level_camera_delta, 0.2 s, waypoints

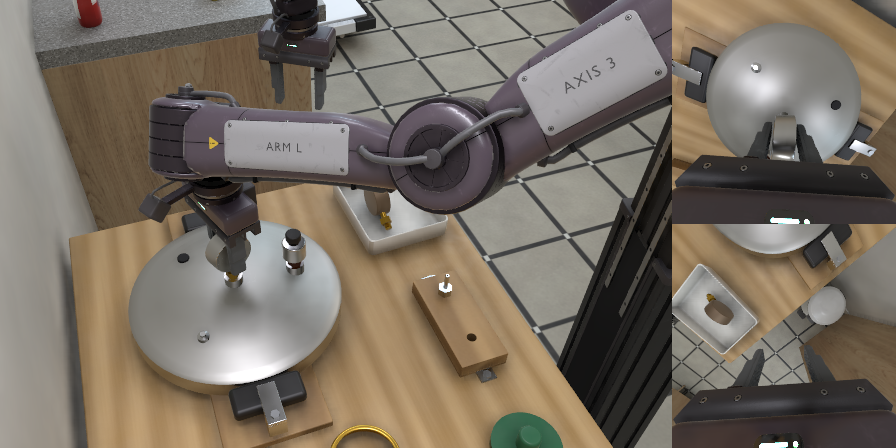R -61 608 914, 0 100 0, -97 0 26, 56. L -147 662 614, 0 100 0, -63 0 78, 34. Base. Camera 779, 0 70 71, 100 0 0

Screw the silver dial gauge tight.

R501500501 L500500500500501500466 B500500500
